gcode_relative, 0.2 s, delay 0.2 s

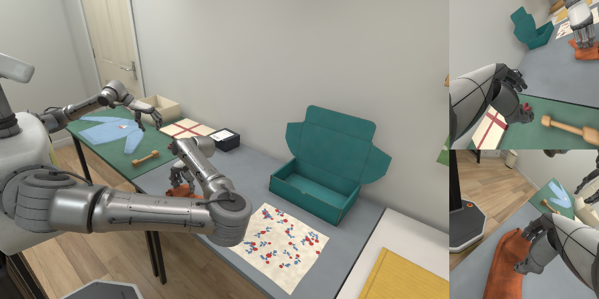R 503 -45 65, 2 -7 -100, -29 95 -7, 63, tips 12 11 134, 25 90 135, 6 90 135, -11 90 131. L 543 324 173, 14 -11 -98, -78 60 -18, 56, tips 13 -14 134, 24 -86 135, 7 -87 135, -11 -87 132. Base. Camera 131 -784 724, 53 68 -51, 79 -61 1

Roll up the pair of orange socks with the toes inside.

T1 G91 G1 X0.8 Y0.0 Z-11.6 A0.0 B0.0 C0.0 S47.3
T1 M100 (thumb) 0.8 2.8 0.0
T1 M100 (index) 0.0 -4.1 0.0
T1 M100 (middle) 0.0 -4.1 0.1
T1 M100 (ring) 0.0 -4.4 0.0
T2 G91 G1 X0.0 Y0.0 Z0.0 A0.0 B0.0 C0.0 S56.0
